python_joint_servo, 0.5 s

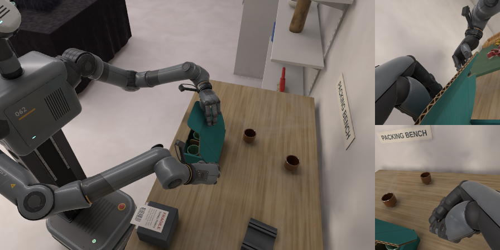R joints 66 16 -55 68 68 -44 55, 666 186 178, -26 65 -71, 95 29 -8, 0, tips 16 42 123, 24 53 125, 6 52 124, -13 41 61. L joints 4 43 21 103 100 -62 -44, 584 358 206, 44 -47 -76, -60 48 -64, 0, tips 16 -42 120, 24 -54 126, 6 -51 125, -13 -42 57. Torso joints 649. Base. Camera 871 -308 941, -35 60 -72, 86 50 0
right.servo_j([1.152, 0.279, -0.955, 1.193, 1.180, -0.773, 0.962])
right.gripper.move(0.000)
right.move_thumb(0.016, 0.042, 0.123)
right.move_index(0.024, 0.053, 0.125)
right.move_middle(0.006, 0.052, 0.124)
right.move_ring(-0.013, 0.041, 0.061)
left.servo_j([0.073, 0.757, 0.362, 1.802, 1.738, -1.077, -0.772])
left.gripper.move(0.000)
left.move_thumb(0.016, -0.042, 0.120)
left.move_index(0.024, -0.054, 0.126)
left.move_middle(0.006, -0.051, 0.125)
left.move_ring(-0.013, -0.042, 0.057)
torso.move(0.649)
base.move(0.000, 0.000, 0.000)

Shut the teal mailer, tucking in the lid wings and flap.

right.servo_j([1.214, 0.214, -0.929, 1.023, 1.265, -0.785, 0.879])
right.move_thumb(0.016, 0.046, 0.122)
right.move_index(0.024, 0.051, 0.124)
right.move_middle(0.006, 0.051, 0.124)
right.move_ring(-0.013, 0.041, 0.062)
left.servo_j([-0.069, 0.787, 0.459, 1.853, 1.733, -1.079, -0.556])
left.move_thumb(0.017, -0.052, 0.116)
left.move_index(0.023, -0.045, 0.122)
left.move_middle(0.006, -0.045, 0.121)
left.move_ring(-0.013, -0.042, 0.058)
base.move(0.000, 0.000, -0.001)
